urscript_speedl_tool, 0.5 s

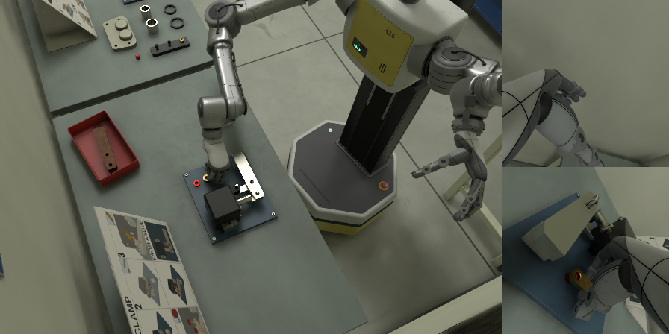R -89 1260 664, -30 94 -15, 44 0 -90, 6, tips 17 35 122, 18 67 123, 7 47 78, -11 44 69. L 425 841 406, -71 45 -54, -65 -15 74, 104, tips 9 10 133, 25 -112 135, 6 -113 135, -11 -113 131. Base. Camera 1282, 2 87 49, 100 -3 0

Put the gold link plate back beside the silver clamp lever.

speedl(in_tool([-0.028, -0.001, -0.077, 0.00, 0.00, 0.00]), a=5) # right
rq_move(255) # right
set_thumb([-0.001, 0.008, -0.003]) # right
set_index([0.000, -0.005, -0.005]) # right
set_middle([0.000, 0.000, -0.009]) # right
set_ring([0.000, 0.002, -0.010]) # right
speedl(in_tool([0.000, 0.000, 0.000, 0.00, 0.00, 0.00]), a=5) # left
rq_move(0) # left
set_thumb([0.000, 0.000, 0.000]) # left
set_index([0.000, 0.000, 0.000]) # left
set_middle([0.000, 0.000, 0.000]) # left
set_ring([0.000, 0.000, 0.000]) # left
set_base([0.000, 0.000, 0.000])
